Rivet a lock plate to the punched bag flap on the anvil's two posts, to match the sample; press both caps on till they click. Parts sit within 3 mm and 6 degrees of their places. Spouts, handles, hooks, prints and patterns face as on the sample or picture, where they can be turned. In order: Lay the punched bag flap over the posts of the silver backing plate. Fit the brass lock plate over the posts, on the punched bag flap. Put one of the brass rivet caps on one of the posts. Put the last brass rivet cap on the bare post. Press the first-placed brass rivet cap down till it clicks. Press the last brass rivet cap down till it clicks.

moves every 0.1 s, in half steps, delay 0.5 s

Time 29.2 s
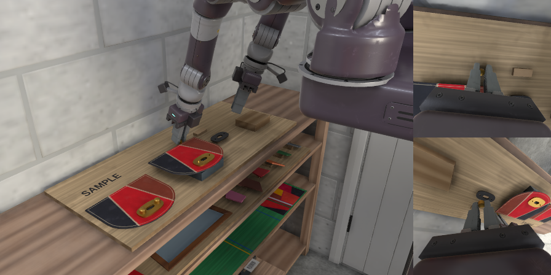C527 R524610501467594500499499400014e569494481 L479626491475593526570499571014e511513446

R467508434500480500500 L481480418498518499500
R457510420500474500500 L476484408499520497500
R451512407500470500500 L474486399501522498500
R449514402500468500500 L473488394500524500500
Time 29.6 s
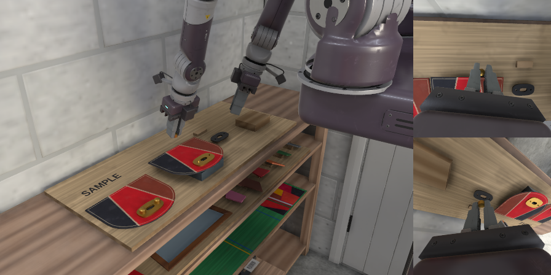C527 R523610499467595499501499400014e568494480 L477617484477593528576499565014e509503441

R451514403497468501500 L471488393498524499500
R457516414497470501500 L471488395498524499500
R464518429499472502500 L472490398498524499500
R475516452499478502500 L474490403498522499500
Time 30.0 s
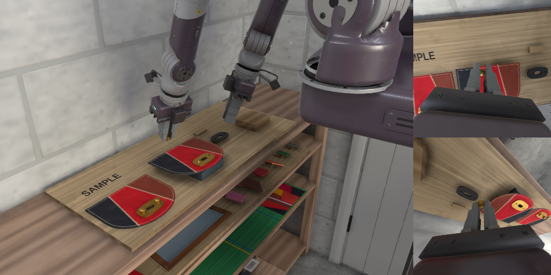C527 R516612486468595495515500401014e562495475 L472612468481593531584499555014e507499425

R488510474500484500500 L476490408498520499500
R497504490 L483492430498516499500
L490494453498510499500
L496498477498506499500
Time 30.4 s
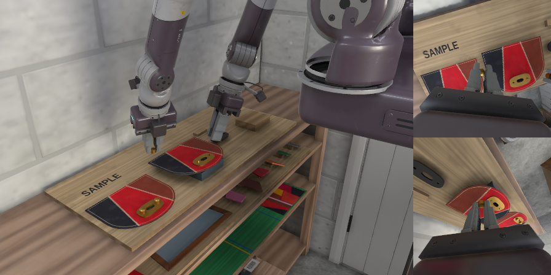C527 R506616466471595488537499407014e552498466 L466610445486593534592499539014e503496408

L500498494
hold
hold
hold
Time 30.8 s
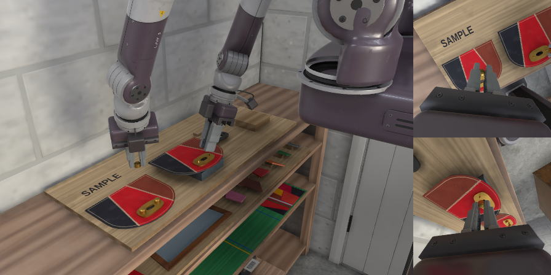C527 R502619459473595484548499412014e548501463 L460607426492593536597499525014e498494395

hold
L504498501
R504498501
L504498501
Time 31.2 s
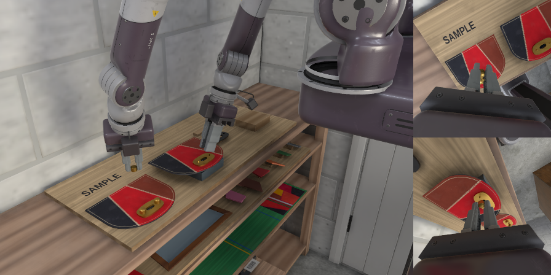C527 R502619459473595484548499412014e548501463 L460607423493593535598499522014e497494393

L504498501
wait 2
R503506503497498501500
R503514503
R503514503
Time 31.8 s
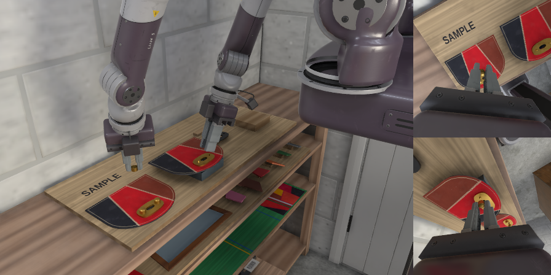C527 R502619459473595484548499412014e548501463 L460607424493593535598499522014e497494394

R502510501
R500506500
R501506498
R503506499
R502504501
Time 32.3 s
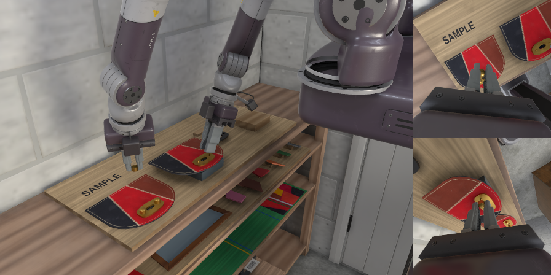C527 R502621460472595483549498413014e548503464 L460607424493593535598499522014e497494394

hold
hold
R502498501
hold
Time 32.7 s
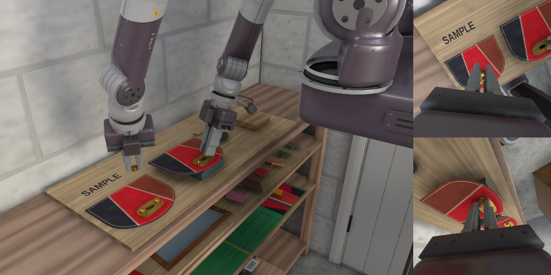C527 R502623460472595483549498413014e548505464 L460607424493593535598499522014e497494394

hold
hold
R502500501500500500510
R502500501500500500507
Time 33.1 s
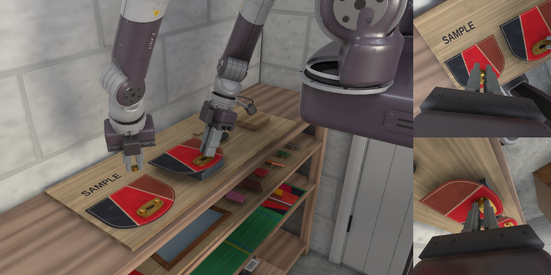C527 R502623460472595483549499413014e548506464 L460607424493593535598499522014e497494394

hold
R503492499
R503488499
R501486498
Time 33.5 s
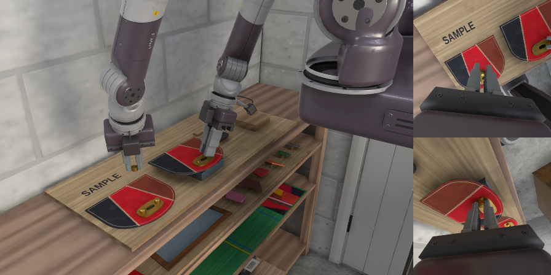C527 R502623460472595483549499413014e548505464 L460607424493593535598499522014e497494394

R499486497
R499488497
hold
hold
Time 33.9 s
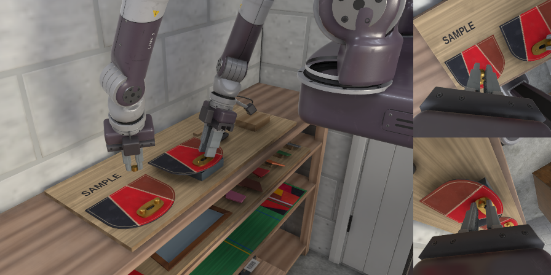C527 R502623460473595483549498413021e548505464 L460607424493593535598499522014e497494394

R502500501500500500480
hold
hold
hold
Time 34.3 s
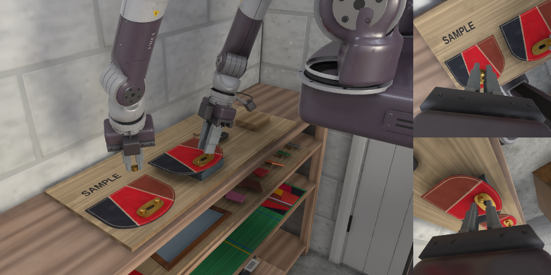C527 R501620459472595483549499413021e547503464 L460607424493593535598499522014e497494394

hold
R502502501
R500508500
R501514498
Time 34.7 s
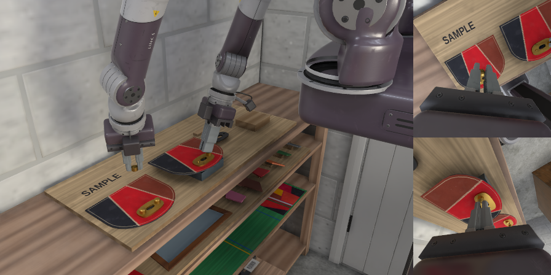C527 R501620459473595483549498413000e547503464 L460607424493593535598499522014e497494394

R501520498
R501522498
R499526497
R499528497
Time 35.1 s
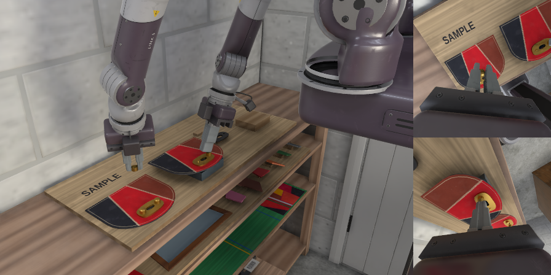C527 R501620459473595483549498413000e547503464 L460607424493593535598499522014e497494394

hold
R501514498
R503498499
R504494500
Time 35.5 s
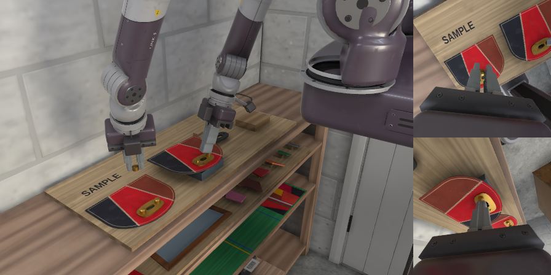C527 R501621459472595483549499413000e547504464 L460607424493593535598499522014e497494394

hold
R504496500
hold
hold
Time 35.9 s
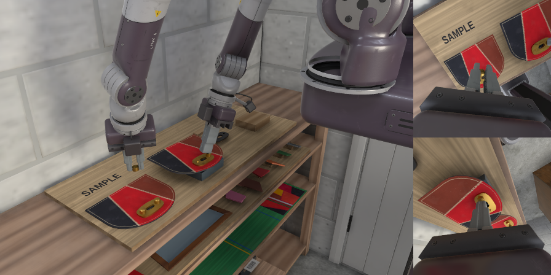C527 R501621459473595483549499413000e546504464 L460607424493593535598499522014e497494394

R502492501499500502527 L512502509500504500500
R505484504 L527502519500510500500
R516476519500500500500 L549502535502518501500
R532474535 L566504548502524501500
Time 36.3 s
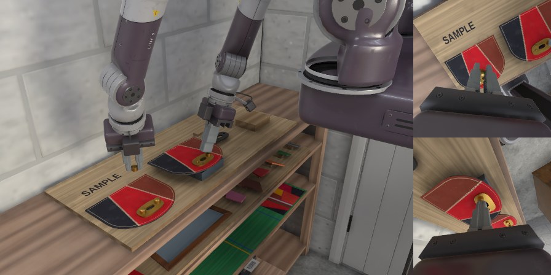C527 R501620459473595483549498413000e547503464 L460607424493593535598499522014e497494394

R549478559 L579508557500530500500
R560484575 L584508561500532500500
R567490584e545490551 L586508562502532501500e519504524
R568492587e546492553 L580510560502532501500
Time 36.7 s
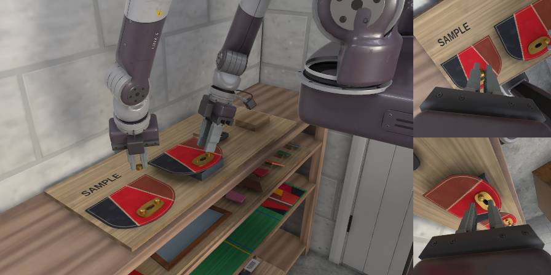C527 R502618460472594483549499413027e548501464 L463608427495593536599499517014e498494395

R569492590e543490556 L571514550502532501500
R570492588e539490557 L556514540502528501500
R569492590e539492557 L536512524503520499500
R569490590e539492557 L519510511501512498500
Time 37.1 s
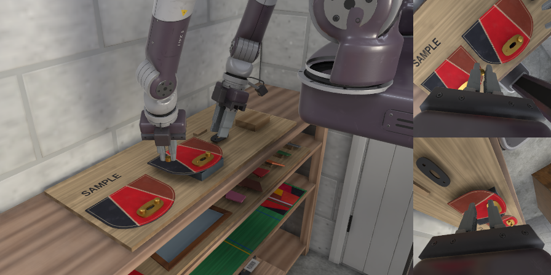C527 R512614474472594482549498413027e554496472 L480610440502593536600500495014e505495402

R566492582e536494552 L508506503500506500500
R560492575e531496548 L502500501e506506496
R546496555e523498536 Le506504496
R530496535e513498522
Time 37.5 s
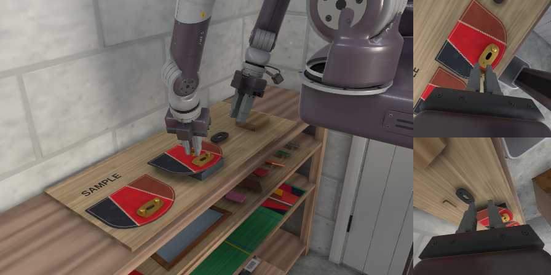C527 R526612493471594482549498413027e564494484 L493613450509593535596501473014e510497410

R513498516e505498510
R503498503
R500498500
R501498498501500498500
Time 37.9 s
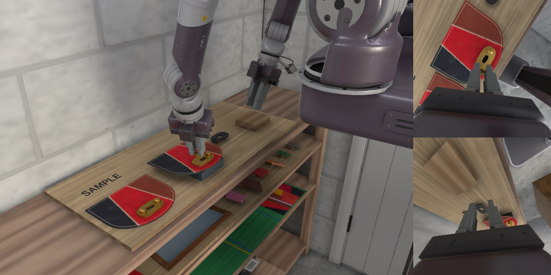C527 R539610510471594482549498413027e573493495 L495614451511593535595500470014e511499412

hold
hold
hold
hold
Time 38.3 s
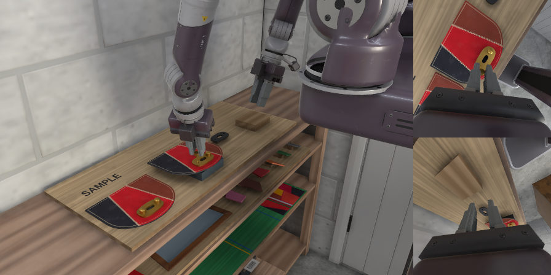C527 R541610514472594482549498413027e575493498 L495614451511593535595500470014e511499411

hold
R500498496 L500498496
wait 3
L503508503
L504516508
